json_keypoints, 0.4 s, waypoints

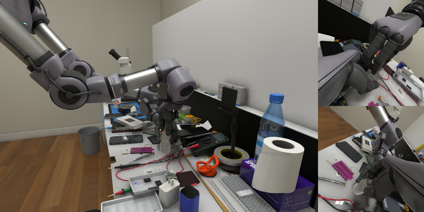R 536 -106 91, 0 0 -100, 1 100 0, 26, tips 15 24 124, 22 67 125, 5 64 125, -12 42 57, -28 39 52. L 535 -105 48, -36 -79 -50, -91 42 -1, 31, tips 17 -24 124, 22 -69 125, 5 -70 124, -12 -43 56, -28 -40 51. Base. Camera 319 -733 378, 28 92 -28, 96 -29 -1
{"right": {"points": [536.5, -105.6, 210.7, 536.1, -129.1, 90.7, 536.4, -82.7, 90.6], "thumb": [15.3, 24.1, 123.9], "index": [22.3, 67.0, 125.0], "middle": [5.0, 63.9, 124.8], "ring": [-11.7, 42.4, 57.4], "little": [-27.5, 39.3, 52.3]}, "left": {"points": [578.8, -10.8, 108.1, 512.0, -94.5, 48.2, 558.2, -116.1, 48.7], "thumb": [16.9, -23.8, 124.3], "index": [22.5, -69.2, 125.2], "middle": [5.0, -70.3, 123.9], "ring": [-11.8, -42.8, 55.7], "little": [-27.8, -40.3, 50.9]}, "base": [0.0, 0.0, 0.000]}

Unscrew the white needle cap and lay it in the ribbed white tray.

{"right": {"points": [534.1, -104.7, 209.8, 521.0, -124.9, 89.8, 547.1, -84.3, 89.8], "thumb": [15.3, 24.7, 123.9], "index": [22.3, 68.9, 125.2], "middle": [5.0, 67.9, 124.8], "ring": [-11.5, 39.9, 65.0], "little": [-27.1, 37.8, 59.0]}, "left": {"points": [574.3, -10.0, 101.8, 513.8, -96.4, 41.9, 546.6, -111.7, 41.8], "thumb": [19.5, -69.4, 103.1], "index": [20.5, -43.5, 115.9], "middle": [5.0, -46.1, 114.1], "ring": [-11.6, -42.4, 56.0], "little": [-27.5, -39.9, 51.2]}}
